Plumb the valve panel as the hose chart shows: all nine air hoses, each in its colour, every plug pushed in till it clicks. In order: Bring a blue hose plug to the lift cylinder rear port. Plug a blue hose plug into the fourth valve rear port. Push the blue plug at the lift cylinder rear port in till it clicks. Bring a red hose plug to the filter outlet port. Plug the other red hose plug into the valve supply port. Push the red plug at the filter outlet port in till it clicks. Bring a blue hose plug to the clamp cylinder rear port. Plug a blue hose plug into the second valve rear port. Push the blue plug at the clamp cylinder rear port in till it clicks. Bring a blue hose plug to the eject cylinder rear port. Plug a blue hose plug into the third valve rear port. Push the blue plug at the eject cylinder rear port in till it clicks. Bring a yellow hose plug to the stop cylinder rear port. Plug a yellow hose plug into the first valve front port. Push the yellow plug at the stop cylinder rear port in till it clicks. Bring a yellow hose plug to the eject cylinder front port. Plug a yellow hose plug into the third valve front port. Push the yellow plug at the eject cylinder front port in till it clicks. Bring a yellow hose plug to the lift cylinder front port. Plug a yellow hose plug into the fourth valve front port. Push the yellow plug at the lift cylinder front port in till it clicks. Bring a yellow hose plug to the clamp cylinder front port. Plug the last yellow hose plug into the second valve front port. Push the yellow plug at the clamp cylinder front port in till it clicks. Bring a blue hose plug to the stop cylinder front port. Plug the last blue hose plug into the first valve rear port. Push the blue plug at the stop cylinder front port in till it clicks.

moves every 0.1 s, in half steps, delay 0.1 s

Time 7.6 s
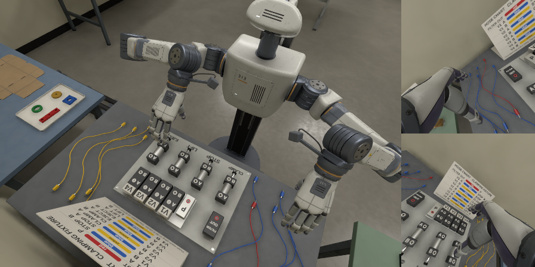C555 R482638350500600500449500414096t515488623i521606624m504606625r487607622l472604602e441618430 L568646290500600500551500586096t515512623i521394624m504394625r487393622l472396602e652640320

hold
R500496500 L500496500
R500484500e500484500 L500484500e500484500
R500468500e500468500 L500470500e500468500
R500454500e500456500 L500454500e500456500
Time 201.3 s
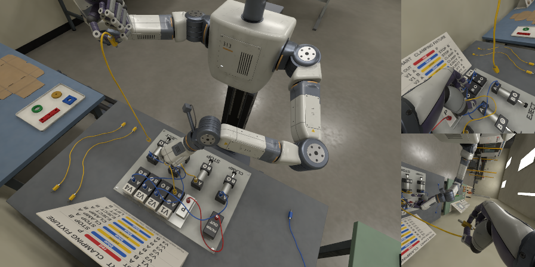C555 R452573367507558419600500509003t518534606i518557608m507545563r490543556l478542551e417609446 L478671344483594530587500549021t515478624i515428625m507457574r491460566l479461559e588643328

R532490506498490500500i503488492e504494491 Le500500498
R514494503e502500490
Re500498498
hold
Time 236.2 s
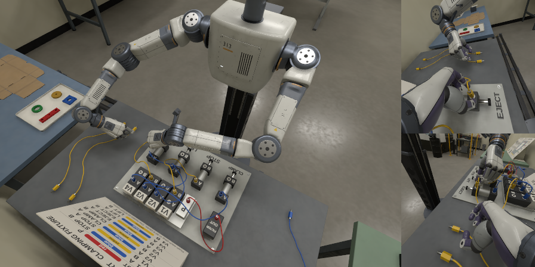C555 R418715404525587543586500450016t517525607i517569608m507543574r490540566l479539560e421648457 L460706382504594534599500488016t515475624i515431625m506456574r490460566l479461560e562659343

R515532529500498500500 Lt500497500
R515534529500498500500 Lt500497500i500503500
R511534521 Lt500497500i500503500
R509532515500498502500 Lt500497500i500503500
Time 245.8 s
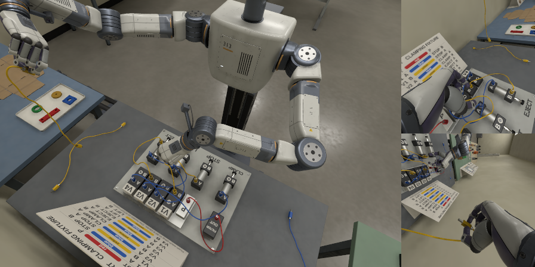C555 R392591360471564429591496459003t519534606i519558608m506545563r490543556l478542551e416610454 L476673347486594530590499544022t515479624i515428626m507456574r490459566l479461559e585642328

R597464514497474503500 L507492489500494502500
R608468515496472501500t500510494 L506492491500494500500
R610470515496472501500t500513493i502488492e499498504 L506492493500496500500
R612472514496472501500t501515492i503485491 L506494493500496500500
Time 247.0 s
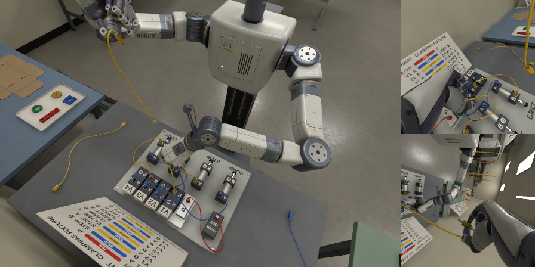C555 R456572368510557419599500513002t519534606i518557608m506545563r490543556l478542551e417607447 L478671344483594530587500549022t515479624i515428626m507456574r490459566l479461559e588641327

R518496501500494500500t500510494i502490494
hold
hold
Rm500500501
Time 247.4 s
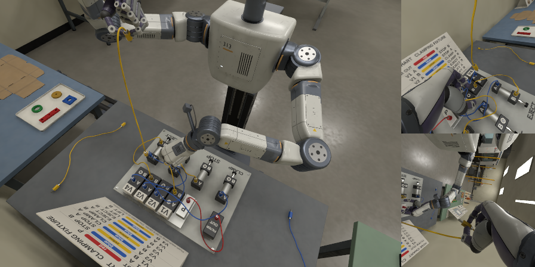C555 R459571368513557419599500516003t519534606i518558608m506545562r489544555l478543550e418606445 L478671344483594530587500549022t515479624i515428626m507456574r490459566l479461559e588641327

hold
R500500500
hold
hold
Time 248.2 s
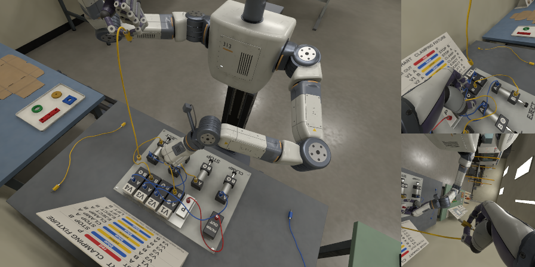C555 R459571368513557419599500516003t519534606i518558608m506545563r489544555l478543550e418606445 L478671344483594530587500549022t515479624i515428626m507456574r490459566l479461559e588641327

hold
hold
hold
hold
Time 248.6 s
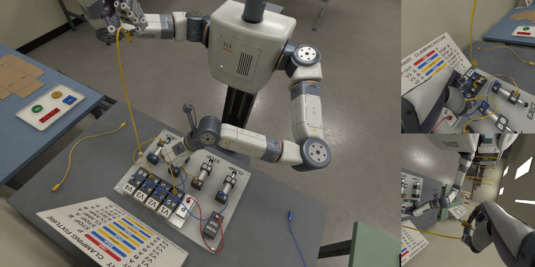C555 R459571368513557419599500516003t519534606i518558608m506545563r489544555l478543550e418606445 L478671344483594530587500549022t515479624i515428626m507456574r490459566l479461559e588641327

hold
hold
hold
hold
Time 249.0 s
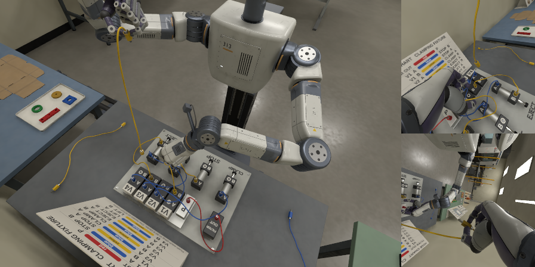C555 R459571368513557419599500516003t519534606i518558608m506545563r489544555l478543550e418606445 L478671344483594530587500549022t515479624i515428626m507456574r490459566l479461559e588641327

hold
hold
hold
hold
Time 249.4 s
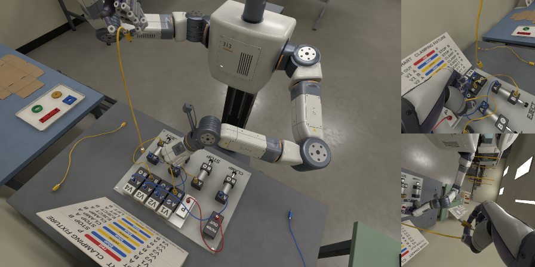C555 R459571368513557419599500516003t519534606i518558608m506545563r489544555l478543550e418606445 L478671344483594530587500549022t515479624i515428626m507456574r490459566l479461559e588641327

hold
hold
hold
hold
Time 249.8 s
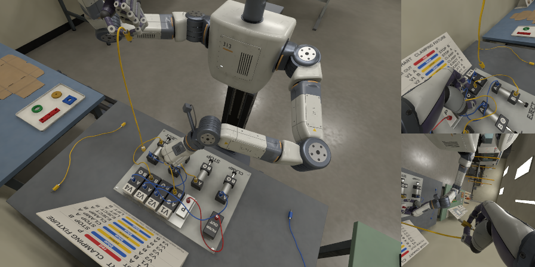C555 R459571368513557419599500516003t519534606i518558608m506545563r489544555l478543550e418606445 L478671344483594530587500549022t515479624i515428626m507456574r490459566l479461559e588641327

hold
hold
hold
hold
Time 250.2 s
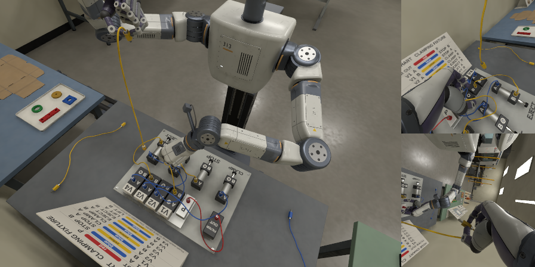C555 R459571368513557419599500516003t519534606i518558608m506545563r489544555l478543550e418606445 L478671344483594530587500549022t515479624i515428626m507456574r490459566l479461559e588641327

hold
hold
hold
hold
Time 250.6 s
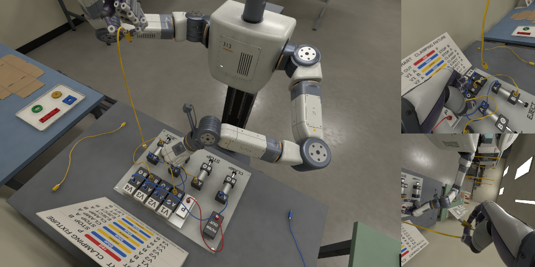C555 R459571368513557419599500516003t519534606i518558608m506545563r489544555l478543550e418606445 L478671344483594530587500549022t515479624i515428626m507456574r490459566l479461559e588641327

L491502502504500501500
L479504501510502502500
L465506501516504504500
L454506501517504506500e467508508
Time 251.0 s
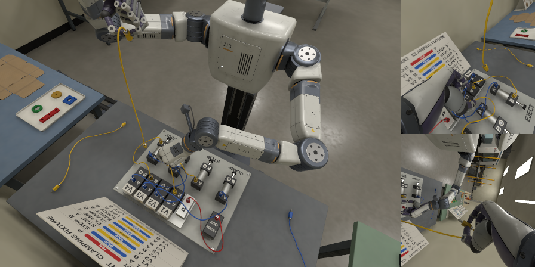C555 R459571368513557419599500516003t519534606i518558608m506545563r489544555l478543550e418606445 L475671344483593534588499548022t515479624i515428626m507456574r490459566l479461559e587642328

L448508503519504507500e462510511
L448508503521506507500e460512512
L448510503523506506500
L450510504521504505500
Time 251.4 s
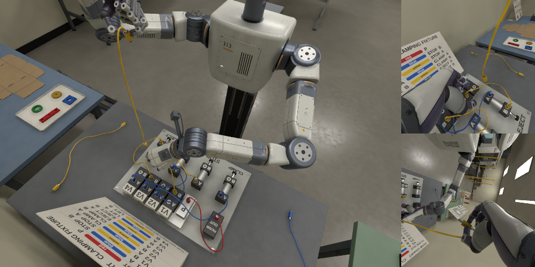C555 R459571368513557419599500516003t519534606i518558608m506545563r489544555l478543550e418606445 L465672345481586547590496544022t515478624i515428626m507456574r490459566l479461559e579644330

L458508504517504506500
L471504501511502505500
L487502501
hold
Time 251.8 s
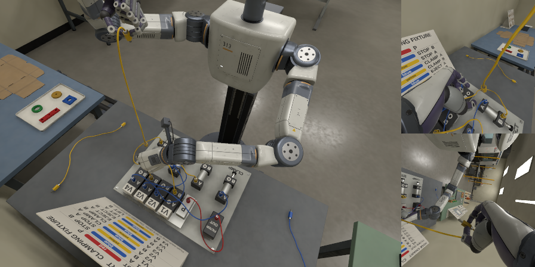C555 R459571368513557419599500516003t519534606i518558608m506545563r489544555l478543550e418606445 L457674346479580557591494541022t515478624i515428626m507456574r490459566l479461559e571647333

Rt499510494l500499501
hold
hold
hold
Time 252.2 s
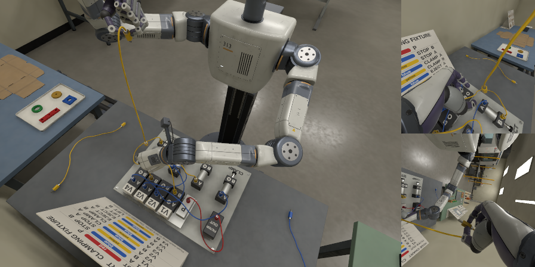C555 R459571368513557419599500516003t518534606i518558608m506545563r489544555l477542551e418606445 L457674346479580557591494542022t515478624i515428626m507456574r490459566l479461559e571647333

L497498505
L495496513500502500500
L492494523
L491492529500502502500
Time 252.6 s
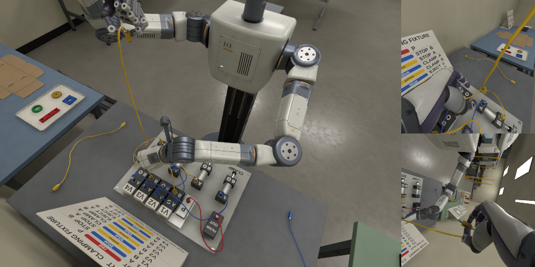C555 R459571368513557419599500516002t518534606i518558608m506545563r489544555l477542551e418606445 L456673348479580557591494541022t515478624i515428626m507456574r490459566l479461559e570647333

L490490532
L490492532
L492494525
L493494519500502500500
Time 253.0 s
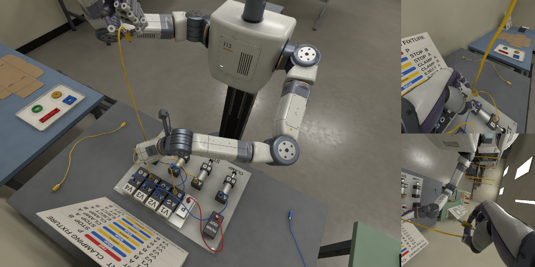C555 R459571368513557419599500516002t518534606i518558608m506545563r489544555l477542551e418606445 L454672354479580557591495540022t515478624i515428626m507456574r490459566l479461559e569647334

L496496509
hold
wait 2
Rt500508495 L502500500501500502500t500495500i500506500
Rt500508496i502491495
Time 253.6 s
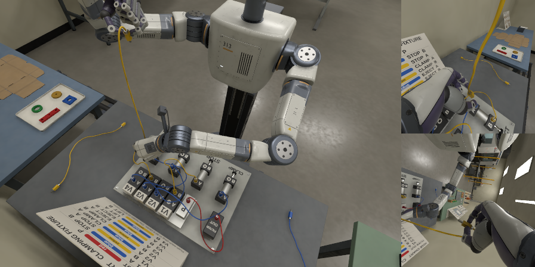C555 R459571368513557419599500516002t518534606i518558608m506545563r489544555l477542551e418606445 L453671356480580557592495540022t515478624i515428626m507456574r490459566l479461559e567647334

Rt500507496 L502500500501500502500t500495500i500506500
Ri502492495 L502498500501500502500t500496500i500506500
Ri501492495 L502500500501500502500t500496500i500506500
Rt500506496 L502500500501500502500t500496500i501506500
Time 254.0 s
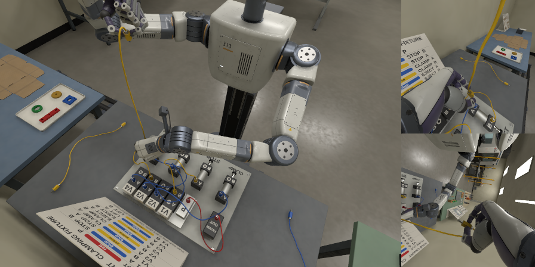C555 R459571368513557419599500516003t518534606i519558608m506545563r489544555l477542551e418606445 L454671356478579558592496540012t515473624i515435626m507456574r490459566l479461559e568648334

Lt500496500i501506500
Lt500495500i501506500
Rt500506497 Lt500495500i500506500
Ri502492496 Lt501494498i501508497
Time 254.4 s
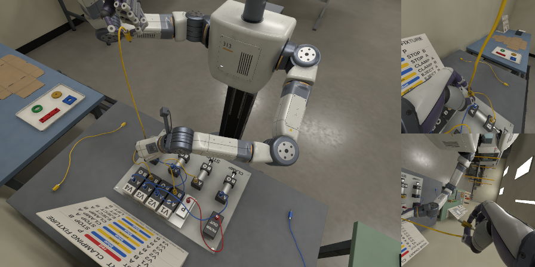C555 R459571368513557419599500516003t518534606i518558608m506545563r489544555l477542551e418606445 L454671356477578558592497540005t515468625i516442626m507456574r490459566l479461559e569648334

Lt502483493i503519491m500500497r500500497l500500498
Lt504472488i506528485
R495510503500502500500 L498502500498502500500t504469486i506528485m500500497r500500497l501500497
R488522505502506499500 L496504499496504499500m500500497r500500497
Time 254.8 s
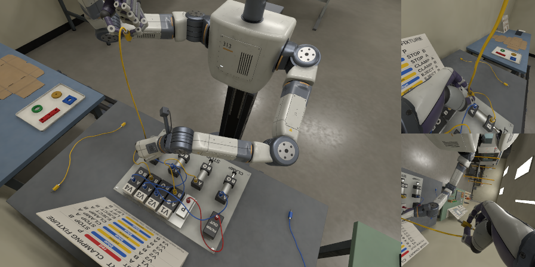C555 R459571368513557419599500516003t518534606i519558608m506545563r489544555l477542551e418606445 L454671356477578558592497540002t515467624i516445625m507456572r490459564l479461557e569648334

R475538510502512499500 L491508496492506498500t504470487m500500497l501499498
R466554514504514499500 L487512493488508497500i506528485m500500497r500500497l500500498
R456570518504518499500 L486516490486510498500m500500497l500500498
R450582518507522498500 L483520487482512497500m500500497r500499497l500500498
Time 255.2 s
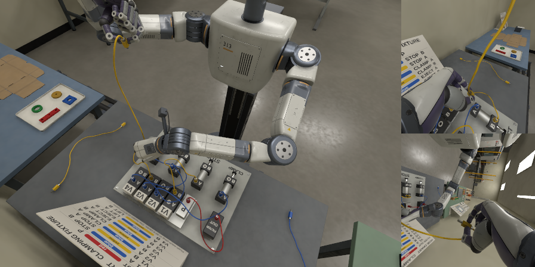C555 R455578370508559420600499509003t518534606i519558608m506545563r489544555l477542551e416611451 L453672355481581555593498536002t515467624i516445625m507456568r490460561l479460555e567647335

R448586520507524498500e495536585 L481524485481514495500
R448586520507522498500t500507496i501492495r500499500e500528589 L479526484479516495500m500500497r500499498l500499498
R448586520507522498500t500506497i500493496 L481528485480516497500
R448586520509524498500t500507496i500492495 L481528485480514497500m500499498r500499498l500499499
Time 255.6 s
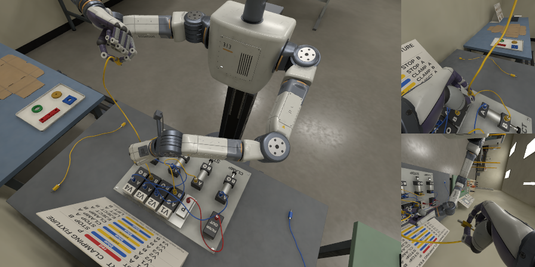C555 R444596374496562422600498493003t518534606i520558608m506545563r489543556l477542551e415619468 L449677352488588546596499527002t515467624i516445625m507456565r490459558l479460552e561645337

R449588520508524500500t500506497i501493496 L483532485484512496500
R449586520506524500500 L485532486486510497500
R448586520507524498500 L486534488492506500500
R448586520507522498500 L486534488494504500500
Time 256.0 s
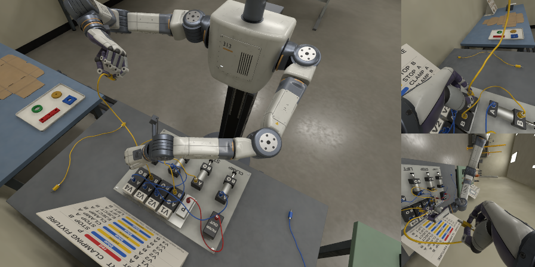C555 R433614378484566427597497476003t518534606i519558608m506545563r489543556l477542551e417622485 L446684349494593536598500518002t515467624i516445625m507455563r490458556l478459551e555644340

R448586518507522498500 L488536489
R448588518506524500500 L488538489
R448586518506524500500t500507496i501492495 L490536491e487506511
R448586518508524500500t500506497i501493496 L490532491e485498509
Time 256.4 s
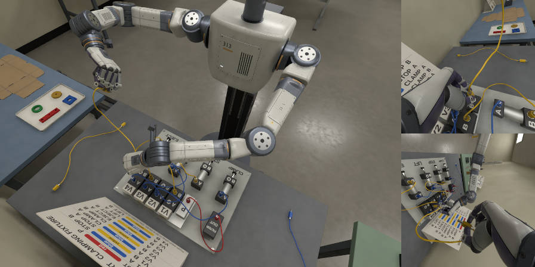C555 R421632382474570434592497461003t518534606i519558608m506545563r489543556l477542551e421620498 L443691346495594534599500516002t515467624i516445625m507455563r490458556l478459551e551647343

R448586520509524498500 L492528490e488494505
R448584518507524498500t501507496i502492495 L493522494e490496506
R452576517504520499500t500506497i501493496 L497514497e494494500
R461566515504518499500 L499510498e494496500
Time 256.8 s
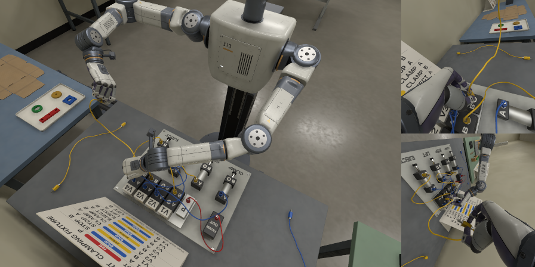C555 R410649386464574443584499446003t518534606i519558608m506545563r489543556l477542551e423617503 L441697345494594534599500516002t515467624i516445625m507455563r490458556l478459551e549646344

R472548512504512499500t500508496i501491495 Le498496500
R482530506504508501500t501507496i502492495
R491514502502504500500t500506497i501493496 L500500500
R498504501
